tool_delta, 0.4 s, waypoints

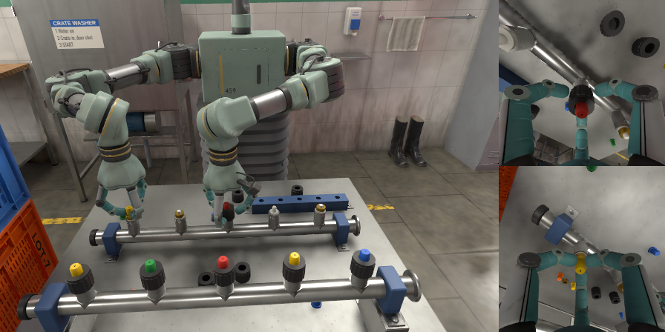R -277 444 577, 0 100 0, 98 0 21, 14, tips 0 -17 133, 12 7 133, -14 7 133. L -59 461 587, 0 100 0, -23 0 -97, 41, tips 0 29 133, 24 -15 132, -25 -14 133. Base. Camera 549, -1 49 87, 100 1 0

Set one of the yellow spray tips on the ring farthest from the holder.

R500500501500500500486t500508495i489494492m510494492 L500500500500500368500t500500500i500500500m500500500
